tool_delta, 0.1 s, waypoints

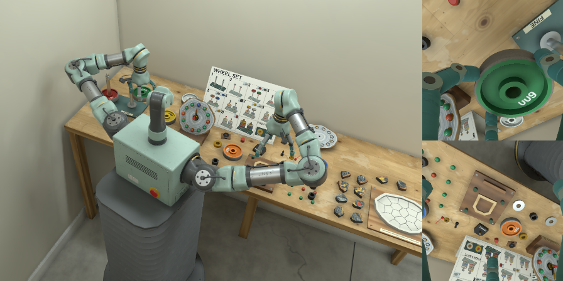R 355 1096 1107, 0 100 0, -92 0 40, 142, tips 0 -82 147, 71 41 147, -71 41 147. L -229 1212 1513, 0 100 0, -86 0 52, 82, tips 0 60 146, 19 -14 144, -53 -33 146. Base. Camera 1409, 7 70 71, 100 -10 0

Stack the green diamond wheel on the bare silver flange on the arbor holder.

R500500500500500500500t500500500i500500500 L446551454500499488485t500481499i496502498m519524498 B500499500
